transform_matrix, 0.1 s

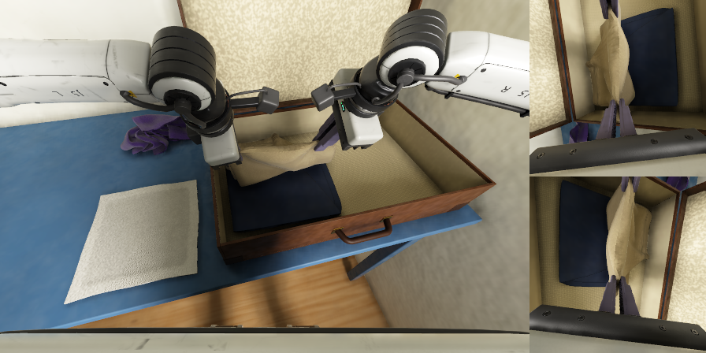R 506 -130 151, 40 15 -91, 90 13 42, 8. L 471 67 150, 44 -6 -90, -88 -23 -41, 8. Base. Head 0 52. Camera 146 0 479, 62 0 -78, 0 -100 0
right matrix: -0.180 0.900 0.397 0.506 0.981 0.132 0.145 -0.130 0.078 0.415 -0.906 0.151; gripper: 0.008
left matrix: 0.178 -0.882 0.437 0.471 -0.972 -0.227 -0.063 0.067 0.154 -0.413 -0.897 0.150; gripper: 0.008
base: 0.000 0.000 0.000
head: 0.001 0.900

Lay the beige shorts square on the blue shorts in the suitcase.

right matrix: -0.179 0.907 0.382 0.488 0.981 0.136 0.137 -0.133 0.072 0.399 -0.914 0.139; gripper: 0.005
left matrix: 0.182 -0.890 0.418 0.453 -0.972 -0.227 -0.062 0.063 0.150 -0.395 -0.906 0.138; gripper: 0.005
